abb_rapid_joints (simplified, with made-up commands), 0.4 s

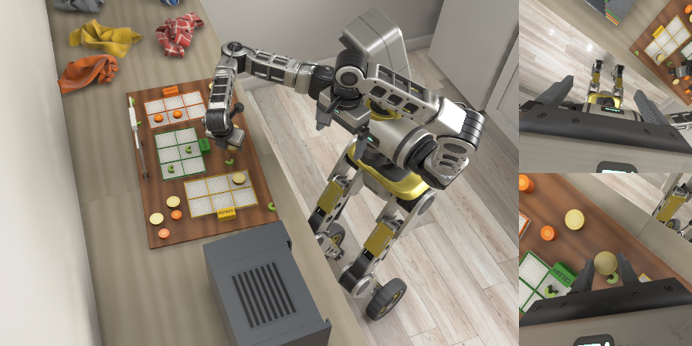R joints 97 65 -94 110 102 -113 21, 334 -328 62, -36 -17 -92, -44 90 0, 41. L joints 159 15 -114 66 -28 115 -129, 329 87 430, 0 0 -100, 0 -100 0, 110. Torso joints 336. Base. Camera 997 606 1330, -40 -48 -78, -77 64 0
T_ROB_R: MoveAbsJ [97.1,64.7,-94.1,110.4,102.2,-113.3,21.1], v10, fine, tool0;
T_ROB_R: g_MoveTo 41.1;
T_ROB_L: MoveAbsJ [158.6,14.5,-113.9,66.0,-28.3,115.2,-128.7], v10, fine, tool0;
T_ROB_L: g_MoveTo 110.0;
Set_torso [336.2];
Set_base [0.0,0.0,0.0];

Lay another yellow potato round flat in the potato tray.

T_ROB_R: MoveAbsJ [110.8,40.9,-111.6,98.9,102.7,-104.1,-4.8], v300, fine, tool0;
T_ROB_R: g_MoveTo 38.0;
T_ROB_L: MoveAbsJ [158.6,14.5,-113.9,65.9,-28.3,115.3,-128.7], v10, fine, tool0;
Set_base [-0.2,0.0,0.0];
